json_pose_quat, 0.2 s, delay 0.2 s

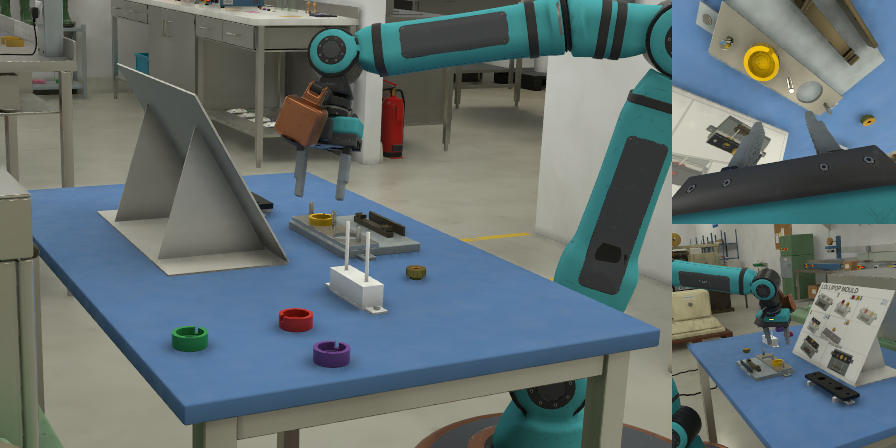R 442 -124 89, 21 29 -93, -81 59 0, 57. Camera 1091 1527 476, -37 -90 -24, -93 37 3
{"arm": {"position": [0.442, -0.124, 0.089], "rotation": [0.162, -0.444, 0.878, 0.081], "gripper": 0.057}}

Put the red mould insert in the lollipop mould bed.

{"arm": {"position": [0.500, -0.005, 0.087], "rotation": [0.151, -0.518, 0.837, 0.093]}}
